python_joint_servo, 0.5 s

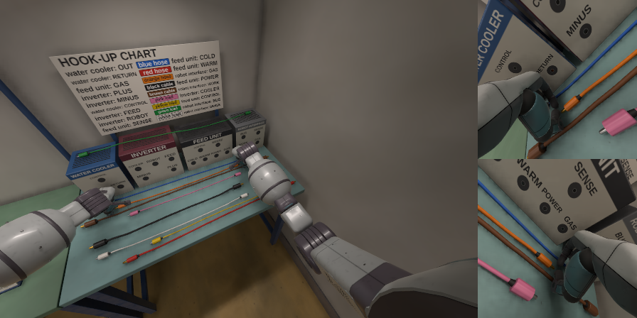R joints 39 12 -21 77 3 -59 1, 835 -187 5, 16 -25 -95, 96 25 9, 3, tips 24 42 132, 26 76 135, 9 54 92. L joints 43 59 -57 96 14 -62 59, 671 485 4, 1 31 -95, -97 -24 -9, 0, tips 25 -46 132, 28 -71 134, 9 -54 92. Torso joints 553. Base. Camera 129 -17 737, 70 -15 -69, -21 -98 0
right.servo_j([0.677, 0.215, -0.369, 1.349, 0.048, -1.022, 0.025])
right.gripper.move(0.003)
right.move_thumb(0.024, 0.042, 0.132)
right.move_index(0.026, 0.076, 0.135)
right.move_middle(0.009, 0.054, 0.092)
left.servo_j([0.746, 1.032, -0.990, 1.671, 0.253, -1.076, 1.033])
left.gripper.move(0.000)
left.move_thumb(0.025, -0.046, 0.132)
left.move_index(0.028, -0.071, 0.134)
left.move_middle(0.009, -0.054, 0.092)
torso.move(0.553)
base.move(0.000, 0.000, 0.000)

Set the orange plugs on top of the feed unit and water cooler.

right.servo_j([0.676, 0.214, -0.369, 1.348, 0.046, -1.018, 0.026])
right.gripper.move(0.010)
right.move_thumb(0.025, 0.037, 0.133)
right.move_index(0.026, 0.078, 0.135)
right.move_middle(0.008, 0.054, 0.092)
left.servo_j([0.746, 1.033, -0.989, 1.672, 0.252, -1.076, 1.034])
left.gripper.move(0.009)
left.move_thumb(0.024, -0.037, 0.133)
left.move_index(0.026, -0.077, 0.135)
